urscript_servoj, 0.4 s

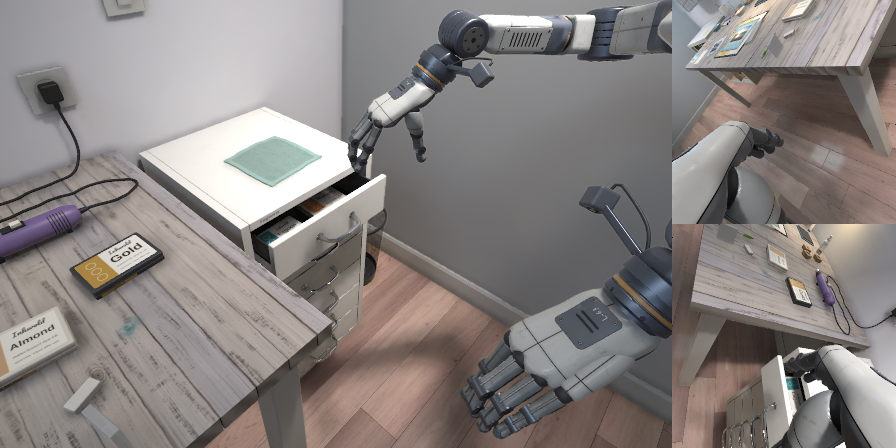R joints -53 60 53 117 71 -57 3, 334 -421 286, 0 0 -100, 100 0 0, 96, tips 15 -12 123, 21 106 124, 4 106 125, -13 107 122, -28 104 102. L joints 78 14 -110 127 35 -97 118, 324 -19 240, 0 0 -100, -100 0 0, 96, tips 15 12 123, 21 -106 124, 4 -106 125, -13 -107 122, -28 -104 102. Torso joints 549. Camera 569 146 640, -18 -75 -63, -97 24 0
servoj([-0.9272, 1.0444, 0.9233, 2.0436, 1.2377, -1.0020, 0.0457]) # right
rq_move(0) # right
set_thumb([0.015, -0.012, 0.123]) # right
set_index([0.021, 0.106, 0.124]) # right
set_middle([0.004, 0.106, 0.125]) # right
set_ring([-0.013, 0.107, 0.122]) # right
set_little([-0.028, 0.104, 0.102]) # right
servoj([1.3668, 0.2394, -1.9137, 2.2142, 0.6026, -1.6964, 2.0621]) # left
rq_move(0) # left
set_thumb([0.015, 0.012, 0.123]) # left
set_index([0.021, -0.106, 0.124]) # left
set_middle([0.004, -0.106, 0.125]) # left
set_ring([-0.013, -0.107, 0.122]) # left
set_little([-0.028, -0.104, 0.102]) # left
set_torso([0.549])

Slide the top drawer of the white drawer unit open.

servoj([-0.9329, 1.0488, 0.9424, 2.0469, 1.2475, -1.0134, 0.0468]) # right
servoj([1.3794, 0.2396, -1.9028, 2.2232, 0.6199, -1.7028, 2.0615]) # left
set_torso([0.540])
